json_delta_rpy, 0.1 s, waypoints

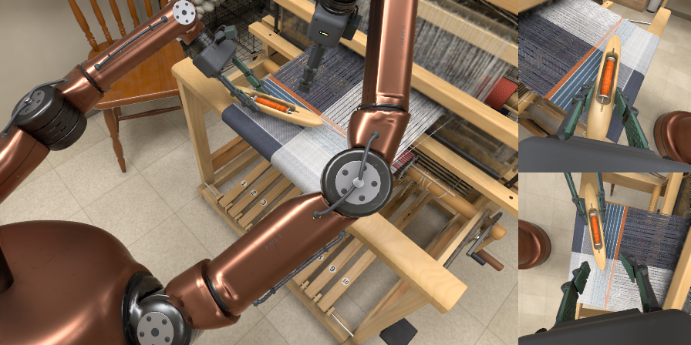R 685 -487 938, 15 12 -98, 94 -33 11, 70. L 736 -364 801, -25 -70 -67, -90 43 -11, 44. Camera 64 -396 1470, 55 2 -84, 5 -100 1

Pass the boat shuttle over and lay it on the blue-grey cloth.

{"right": {"position": {"x": -9.8, "y": -23.4, "z": 19.0}, "rotation": {"roll": -0.3, "pitch": 0.1, "yaw": -0.6}}, "left": {"position": {"x": -0.4, "y": 1.6, "z": -18.9}, "rotation": {"roll": 0.0, "pitch": 0.0, "yaw": -0.5}, "grip": 0.25}}
